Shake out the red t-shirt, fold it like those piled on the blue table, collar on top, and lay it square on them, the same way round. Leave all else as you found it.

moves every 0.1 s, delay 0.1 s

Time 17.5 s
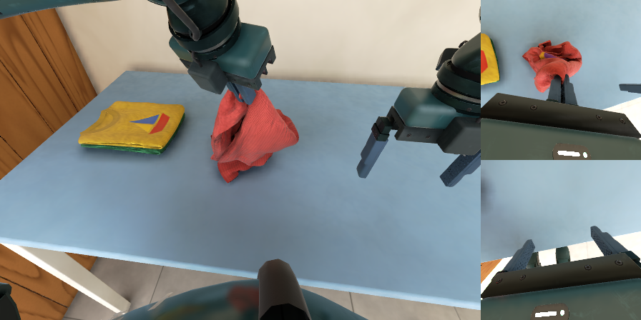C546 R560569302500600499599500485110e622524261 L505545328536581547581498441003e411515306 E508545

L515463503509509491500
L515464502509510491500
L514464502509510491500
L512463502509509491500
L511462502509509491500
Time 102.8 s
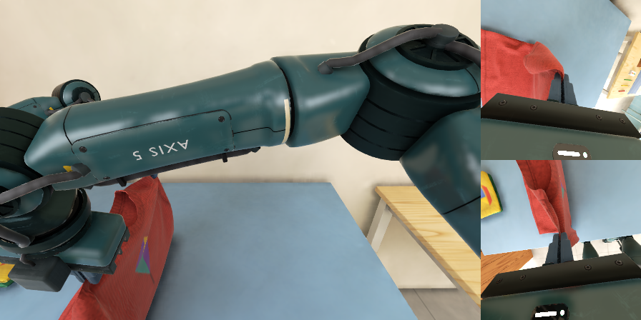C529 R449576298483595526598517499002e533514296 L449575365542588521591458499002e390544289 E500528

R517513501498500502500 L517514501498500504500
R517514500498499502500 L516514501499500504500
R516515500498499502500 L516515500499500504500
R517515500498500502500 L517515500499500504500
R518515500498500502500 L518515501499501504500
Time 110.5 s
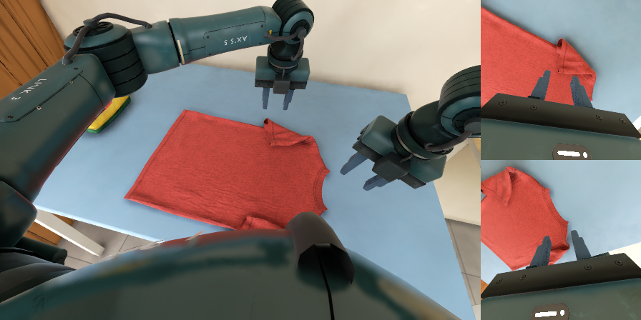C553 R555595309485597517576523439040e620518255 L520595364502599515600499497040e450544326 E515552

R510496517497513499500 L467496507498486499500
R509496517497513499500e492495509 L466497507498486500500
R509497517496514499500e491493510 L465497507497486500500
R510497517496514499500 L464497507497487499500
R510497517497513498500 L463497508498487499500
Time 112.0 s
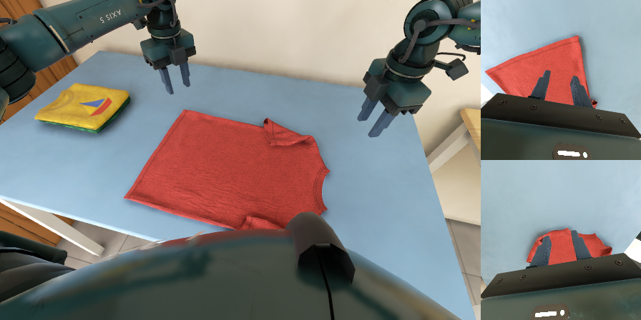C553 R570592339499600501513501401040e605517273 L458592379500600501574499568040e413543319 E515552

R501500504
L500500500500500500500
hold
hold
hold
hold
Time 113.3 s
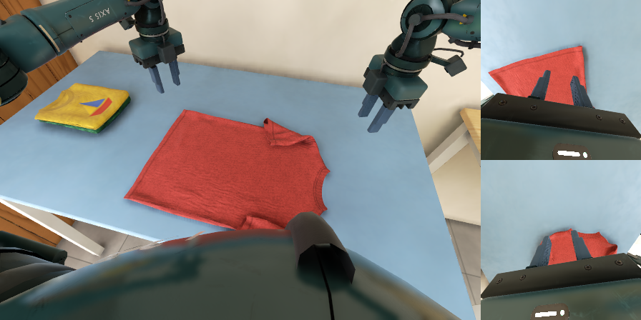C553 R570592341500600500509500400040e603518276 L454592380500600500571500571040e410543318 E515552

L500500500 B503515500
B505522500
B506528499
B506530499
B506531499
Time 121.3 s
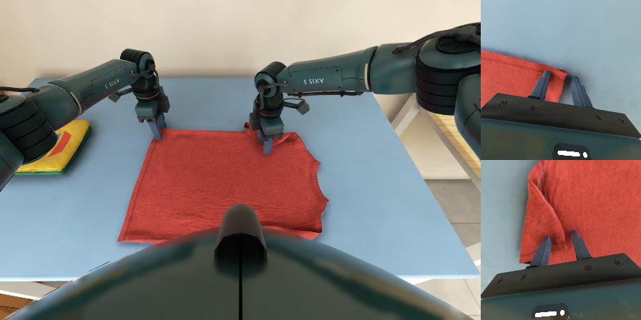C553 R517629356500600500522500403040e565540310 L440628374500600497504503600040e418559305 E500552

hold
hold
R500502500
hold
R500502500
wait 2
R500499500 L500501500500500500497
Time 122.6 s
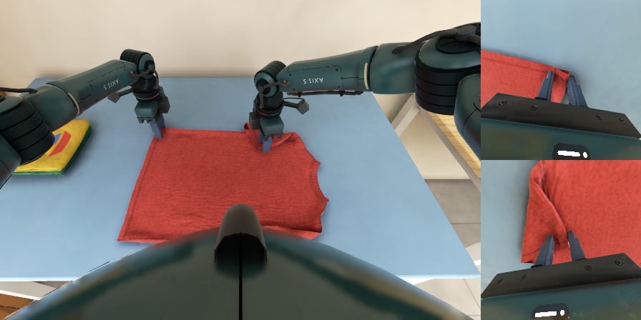C553 R517628357500600500523500403028e565540310 L440627373500600496504504600026e417559305 E500552

L500501497
R500500500500500500494 L500501497500500500494
R500500501 L500501497
R500500501500500500493 L500501497500500500493
R499500501500500500493 L499501496500500500493
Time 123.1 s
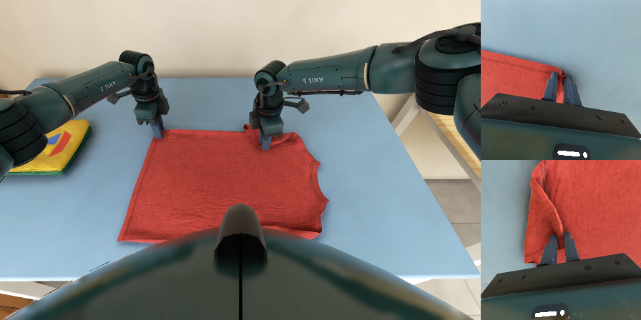C553 R517628357500600500523500403011e565540310 L440627372500600496504504600010e414559304 E500552

R499500501500500500495 L499501496
L500501497
L500501498500500500495
hold
hold
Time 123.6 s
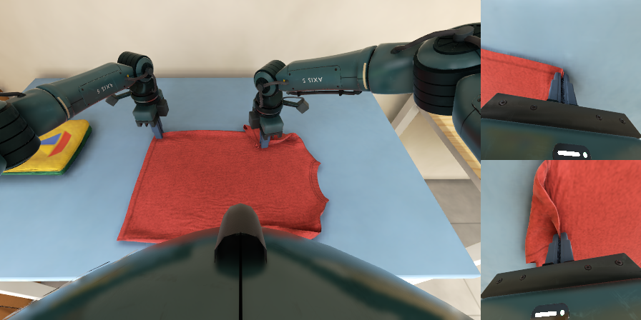C553 R516628357500600500523500403003e565540310 L440627370500600496504504600003e412559303 E500552

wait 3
R502495498501496500500 L500498500502500500500
R503491496502492500500 L500495499504500500500
R504489494503491499500e509484498 L500493498505500500500
R504490492503491499500 L500492498505500500500
R504491491503491500500 L500492498505500500500
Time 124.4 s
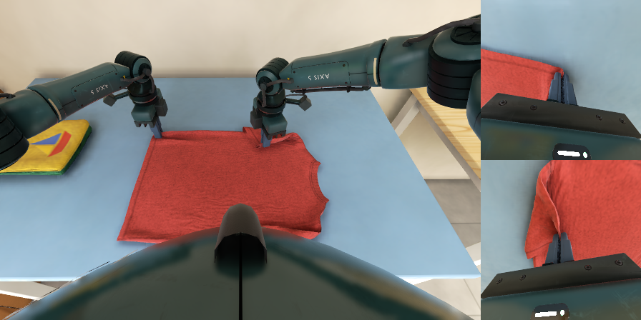C553 R518624355500600504533504406003e569534309 L440625369500600502504498600003e406558301 E500552

R504491490503491500500 L500493498505500500500
R504491489503490499500 L500492496505500500500
R504491487503489498500 L500491494506500500500
R505490485504489498500 L500491492507500500500
R505490483505489498500 L500491490507500500500
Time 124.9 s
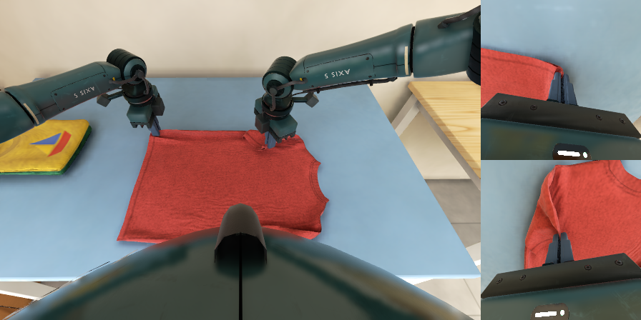C553 R520620350500600510549508413003e574528308 L440621367500599511504489599003e400557297 E500552

R506491482504489498500 L499492489507500500500
R505492481504489498500 L499493488507500500500
R503494481504489499500 L499495488507500500500
R502497481504489498500 L499497489506500500500
R501500481504491498500 L499499489506500500500
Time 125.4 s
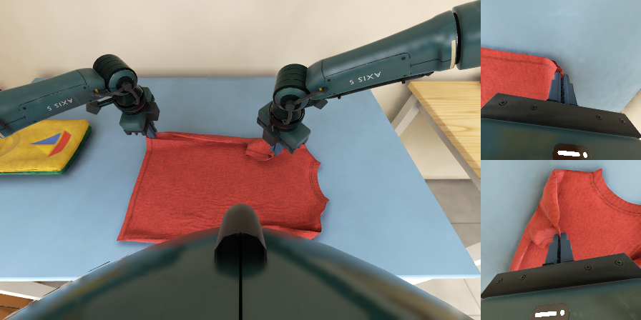C553 R522615339500598519567514427003e581521304 L439617361500597525504475597003e390556290 E500552

R500502481505493498500e508503498 L500500489507500500500
R500503481505494498500 L500501489508500501500
R500505481505495498500 L500502489508500501500
R500507481505494498500 L499503489507500500500
R500507482505494498500 L499503489507500500500
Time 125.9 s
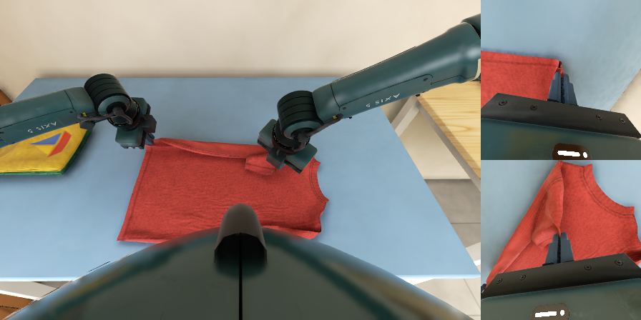C553 R522616328501596529577518439003e583521303 L439617354500592539504461592003e383557282 E500552

R500507484505494498500e501510502 L500503490507500500500
R499507485505494498500e505517502 L500503492508500500500
R500507488504496499500 L499504493506500500500
R500508490503497499500 L500504493505500500500
R499508491503497498500 L499506494505500500500
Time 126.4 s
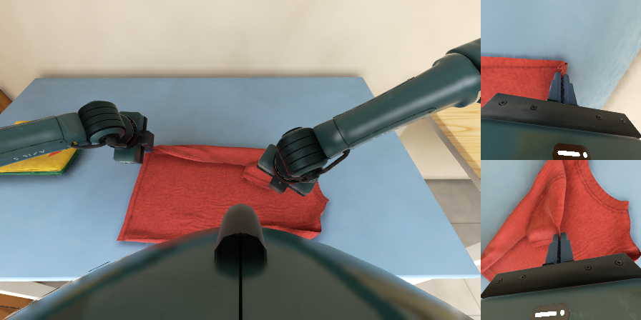C553 R522620320500593537583520448003e584526304 L439619349500587549503451587003e379558277 E500552

R499508491503497498500 L499507495505500500500
R499508492503497499500 L500507495504500500500
R499508495503497499500 L500507496504500500500
R499505497 L500505498
L500502499501500500500
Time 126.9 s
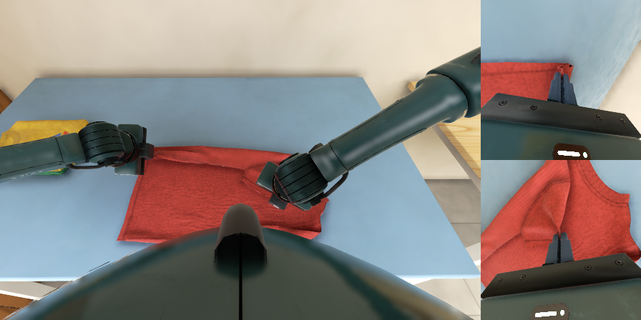C553 R521624316500591542586521454003e581530306 L439623347500582557503444582003e378560274 E500552

hold
hold
hold
R501502504499504502500 L500501498
R501504507497507504500 L500502496
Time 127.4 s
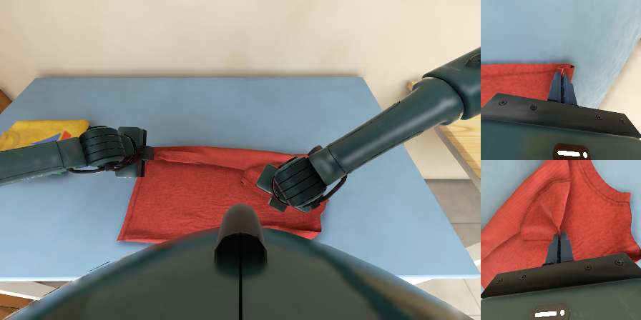C553 R522625316500591542585521452003e582531306 L439623346500582557503443582003e378560273 E500552

R501504506496508504500 L500503496
R501502504497508503510 L500502497500500500510
R500500502 L500499498500500500509
R500498500500501501523 L500497499500500500518
L500497499
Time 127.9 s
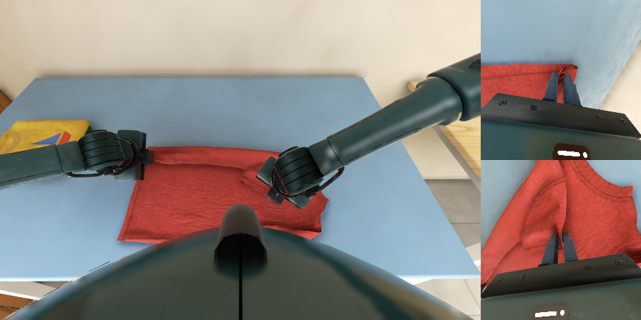C553 R522626318500593538579523443016e583532305 L439624344500582557503443582012e377560272 E500552

R500498499 L500498498
hold
L500499500
hold
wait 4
R500495498498502501500 L500495497499500500500
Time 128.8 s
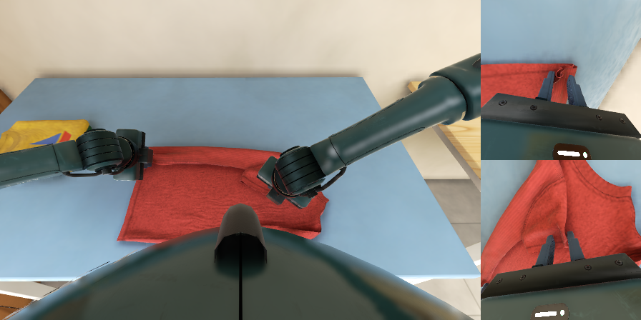C553 R522625318500593538579523443026e584532305 L439623344500582557503443582025e377560272 E500552

R500489496497505501503 L500489494497500500503
R500484494497505502500 L500484491496500500500
R500483492497505502500 L500483490496500500503
R500484491497505502500 L500485488496500500500
R500486491497506502503 L499489487496500500500
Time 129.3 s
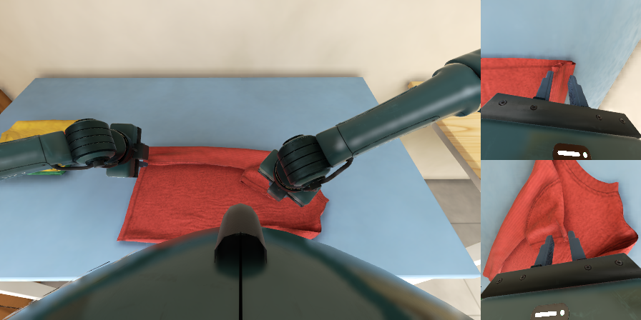C553 R522618315500594533573522436029e587527303 L439616340500585552504448585030e375556271 E500552

R500489491496510502500e502492498 L499495485494500500500
R499492491495514502500e499495500 L500499484491500500503e498493500
R499494491495515503500e499499500 L500500482490500500500
R499495491495516503503 L500500480490500500500
R499495490494516503500 L500500478490500500500
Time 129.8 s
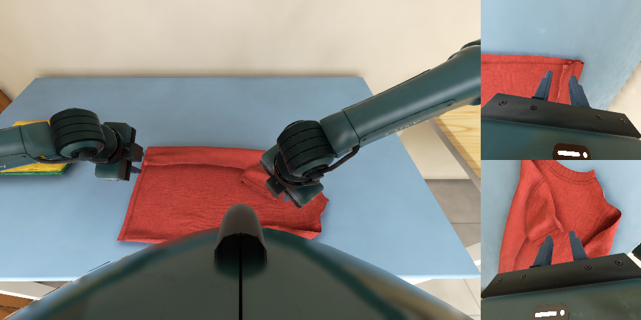C553 R522613310502597526558520421032e587525303 L438614332500591541504459591033e374553270 E500552

R498495490494516503500 L499500477490500500503
R498495489494516502500 L499500475490500500500
R497496489495516502500 L500500473490500500500
R497497489495515503500 L500500471490500500500
R497497488495515503504 L499501470490499500503
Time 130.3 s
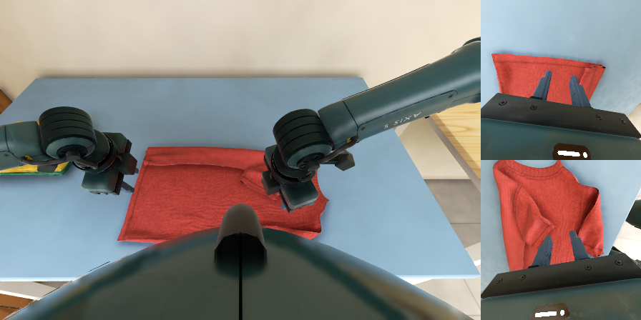C553 R520610304504599513527512404035e588527303 L438614316500598522504479598036e372552267 E500552

R497497487494516503500 L500501468491500500500
R496498487494516503504 L499500466491500499500
R496499487495516502500 L499500465490500500500
R496499487495515502500e501501500 L499500466490500500500
R498500492497509502500e502499499 L500500479
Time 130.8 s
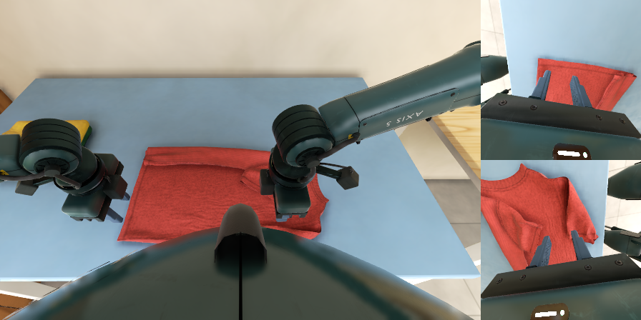C553 R518609297501600502496502400040e588529303 L437614298500600503504497600039e370550262 E500552

L500500493498500500500
hold
hold
hold
R495512497500501500500 L501510497501500500500
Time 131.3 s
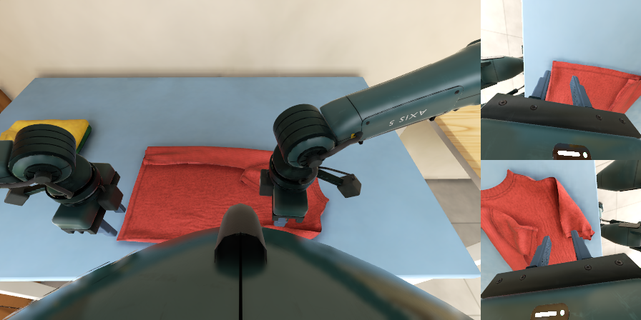C553 R518608295500600500491500400040e589528303 L437613294500600500504500600039e369550261 E500552

R491524495500502500500 L501519494
R490527495500502500500 L501521493501500500500
R492524496500502500500 L501518494502500500500e500501499
R495520497500502500500 L501515496502500500500e500502499
R497517498500502500500 L500512497e500503499
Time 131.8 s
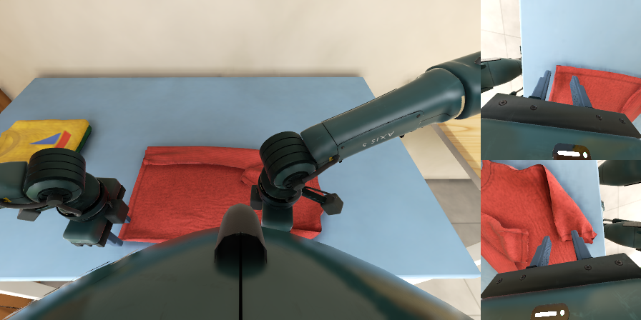C553 R514619293500600500488500401040e583536306 L437622292500600502504498600039e369552261 E500552

R498514499 L500510498501500500500
R499512500 L499508500
R500510500 L500506500
R500507500 L500504500
R500504500
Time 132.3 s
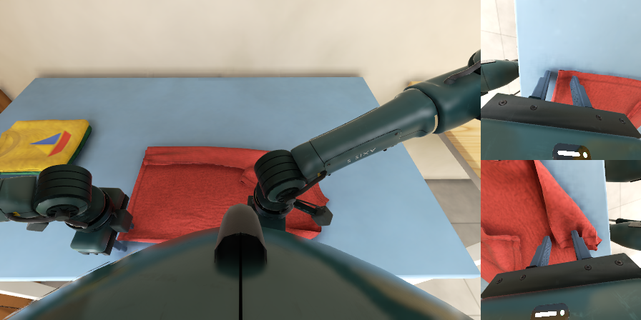C553 R513627293500600500486500401040e580541307 L437627291500600504504496600039e370554261 E500552

hold
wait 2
L500501500
L500502500
hold
L500501500
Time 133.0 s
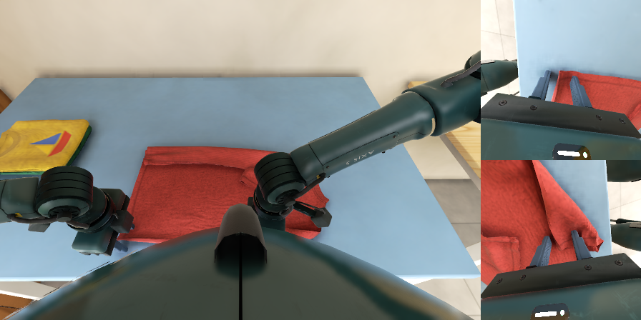C553 R513628293500600500486500401040e580541307 L437628291500600504504496600039e370554261 E500552

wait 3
R500500500500500500496 L500501500499500500497
L500501501
R500500500500500500495 L500501502500500500493
L500501502
R500500500500500500494 L500501502500500500495
L500501503
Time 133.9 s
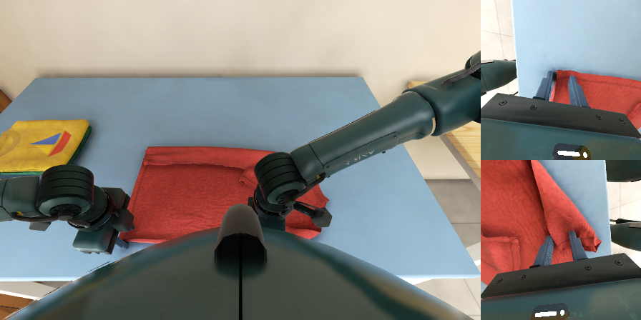C553 R513628293500600500486500401027e580541307 L437628292500600504504496600027e370554261 E500552

R500501500500500500495 L500501503499500500493
L500501504
R500500499500500500495 L500502503500500500495
L500502504
R500500500501500500492 L500502503499500500493
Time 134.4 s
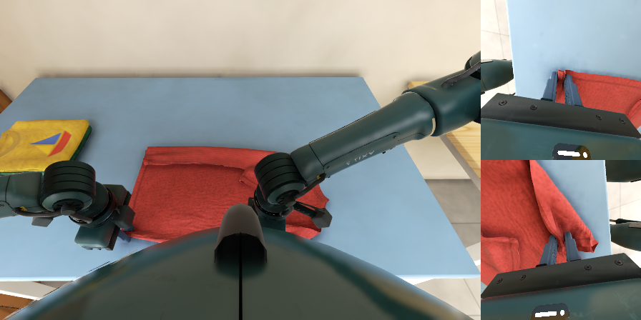C553 R513628292500600500486500401015e580542307 L437628293500600504504496600014e370554262 E500552

R500501500500500500492 L499502505499500500493
R500501499 L499502503
R500500499500500500495 L499501503
hold
hold
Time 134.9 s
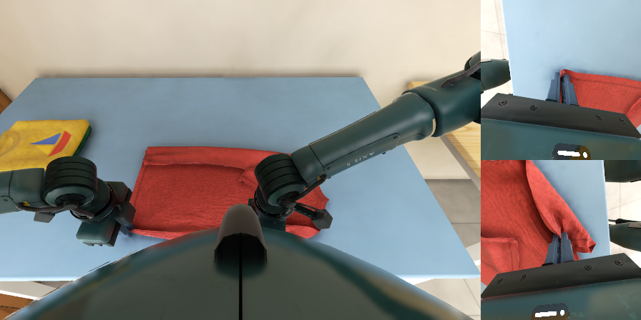C553 R513628292500600500486500401003e580542307 L437628295500600503504497600005e371555263 E500552

hold
hold
R501494501499503500500 L500498501499500500500
R503488502498507500500 L500494501497500500500
R504486504498508500500 L500492502495500500495
R504487504498507500500 L500492503495500500500
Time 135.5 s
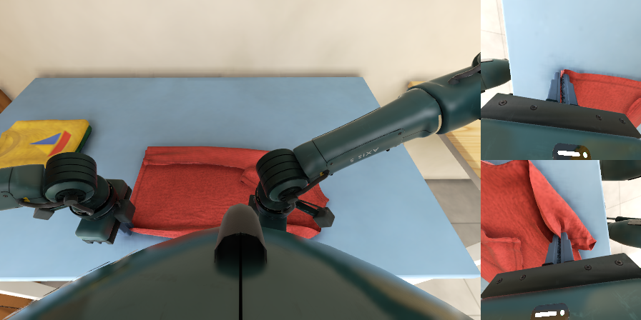C553 R514624292500600498480498402003e583539306 L437626295500600500504500600004e371554264 E500552

R504487505498507500500 L500493503496500500500
R505488506497508499500 L500492504496499500500
R505488508496509499500 L500491505494500500500
R505488511496510499500 L500491507494500500500
R506488514497510499500e508492496 L500490509494500500500
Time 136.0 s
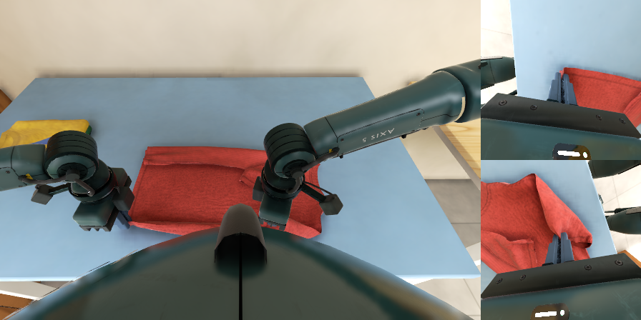C553 R517618296500600493467494406003e587536304 L437622297500600491504509600003e372553266 E500552

R506488515496510499500e507491496 L500490510493500500500e506498512
R506489517496510499500 L500490512493500500500
R506491517497510499500 L501492513494500500500
R504495510498506499500 L500496508
hold
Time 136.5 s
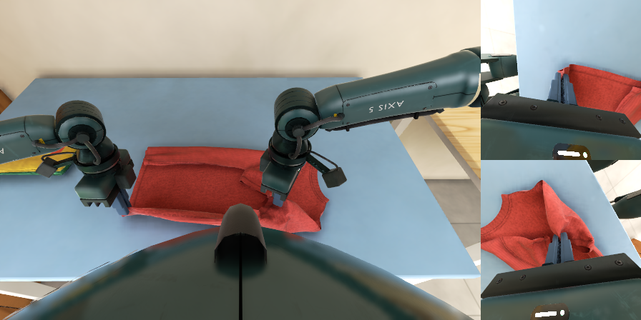C553 R520612304500599486449488415003e590533302 L438617303500598479504521598003e375553273 E500552

R500500500500500500500
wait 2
L500500500
hold
R501499504499503500500 L500499503498500500500
R502497512497507499500 L500498509496500500500
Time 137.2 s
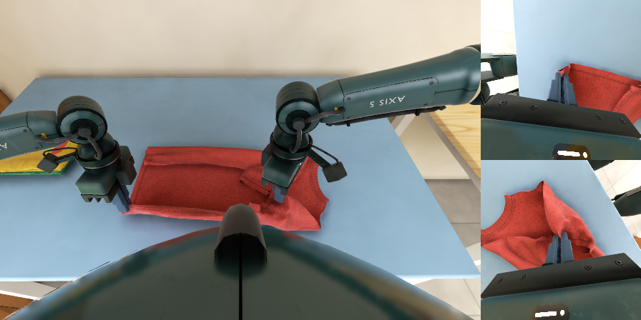C553 R520612305500599485447488416003e591533302 L438616304500598478504522598003e376553274 E500552

R503498518496508499500 L501498513494500500500
R503500519496507499500 L501500513493500500500
R503502520496507498500 L501501514493500500500
R502504520496507498500 L500501514494500500500
R501505521496507499500 L500502514494500500500
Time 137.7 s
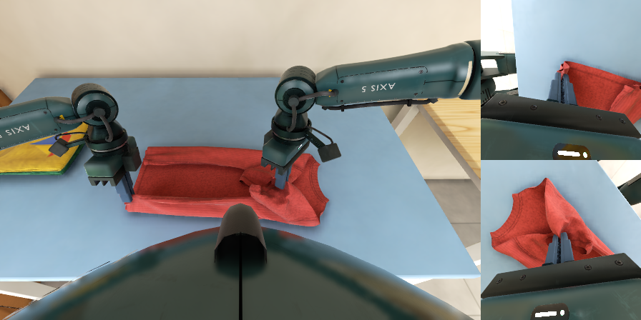C553 R522612315501597478436483425003e589535303 L438616311500594467504533594003e381555281 E500552

R501506520496507499500 L501503514493500500500
R501507519496507498500 L501503513493500500500
R501508518496506498500 L500504512493500500500
R501508515496505499500 L500504510494500500500
R500508513497504499500 L501505508495500500500
